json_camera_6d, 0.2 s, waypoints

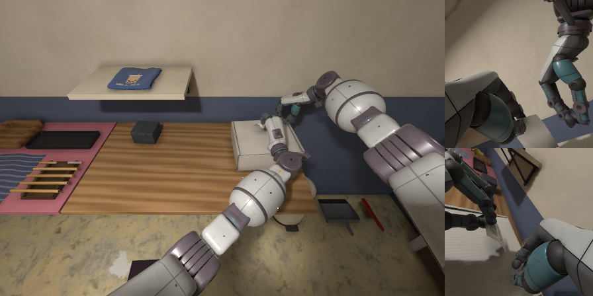R 294 -136 966, -10 68 73, -82 -47 33, 3, tips 21 46 153, 30 70 155, 6 70 155. L 199 -109 893, -13 -28 95, 21 93 30, 0, tips 21 -51 152, 29 -65 154, 6 -66 153. Base. Head 0 43. Camera 1504, 0 -73 -68
{"right": {"position": [0.294, -0.136, 0.966], "rotation": [-0.569, 0.559, -0.603, -0.816, -0.473, 0.332], "gripper": 0.003, "thumb": [0.021, 0.046, 0.153], "index": [0.030, 0.070, 0.155], "middle": [0.006, 0.070, 0.155]}, "left": {"position": [0.199, -0.109, 0.893], "rotation": [0.969, -0.238, 0.060, 0.210, 0.931, 0.300], "gripper": 0.000, "thumb": [0.021, -0.051, 0.152], "index": [0.029, -0.065, 0.154], "middle": [0.006, -0.066, 0.153]}, "base": [0.000, 0.000, 0.000], "head": [-0.001, 0.752]}

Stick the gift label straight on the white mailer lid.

{"right": {"position": [0.294, -0.136, 0.965], "rotation": [-0.568, 0.561, -0.602, -0.818, -0.467, 0.336], "gripper": 0.003, "thumb": [0.021, 0.046, 0.153], "index": [0.030, 0.069, 0.154], "middle": [0.006, 0.070, 0.155]}, "left": {"position": [0.201, -0.107, 0.893], "rotation": [0.970, -0.238, 0.058, 0.211, 0.932, 0.293], "gripper": 0.000, "thumb": [0.022, -0.058, 0.150], "index": [0.029, -0.058, 0.151], "middle": [0.006, -0.063, 0.152]}, "base": [0.000, 0.000, 0.000], "head": [-0.003, 0.752]}
